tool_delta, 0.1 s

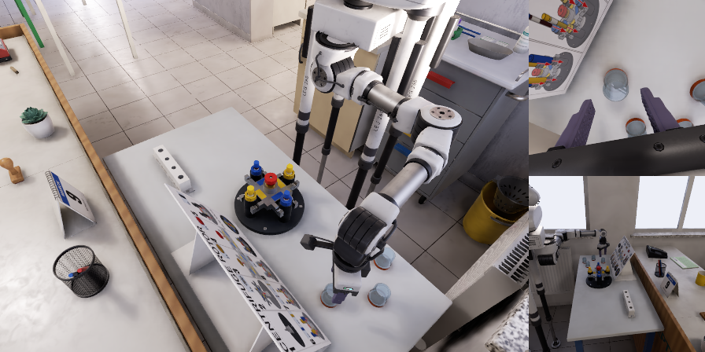R 181 685 297, 0 100 0, 13 0 99, 62. Base. Camera 774, 2 74 67, 100 -2 0

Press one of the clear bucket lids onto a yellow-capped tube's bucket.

R501499512500500500500 B500500500
